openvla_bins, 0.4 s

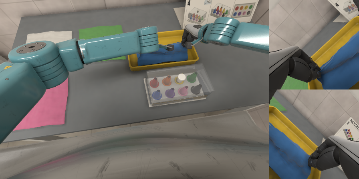R 234 -215 610, -2 29 96, -14 -95 28, 0, tips 14 42 124, 21 46 124, 6 52 126. L 33 -191 599, -2 29 96, 14 95 -28, 0, tips 16 -39 125, 22 -50 126, 5 -44 124. Base. Head -9 66. Camera 547, 0 -41 -91

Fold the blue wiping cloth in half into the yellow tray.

125 121 149 122 128 128 0 128 128 128 128 128 128 128 128 128 126 122 149 121 129 127 1 128 128 128 128 128 128 128 128 128 128 128 128 128 128
